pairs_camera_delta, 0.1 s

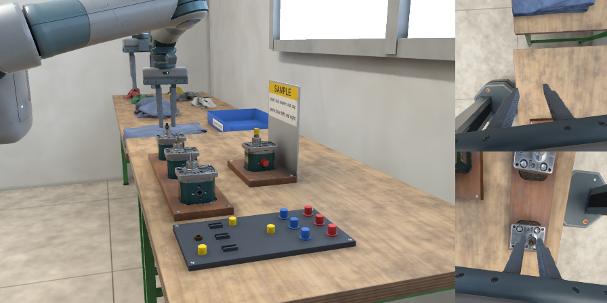R -183 -87 1324, 1 97 24, -97 6 -21, 25. L -302 -238 1574, 1 97 25, 93 -10 36, 55. Base. Camera 368, -1 -97 -25

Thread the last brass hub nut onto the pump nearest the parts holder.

R: position x=+0 y=+0 z=+0 rotation rx=+0.1 ry=+0.0 rz=+0.1 | L: position x=+0 y=+0 z=+0 grip=-24 | base forward=+0 left=+0 turn_left=+0.0
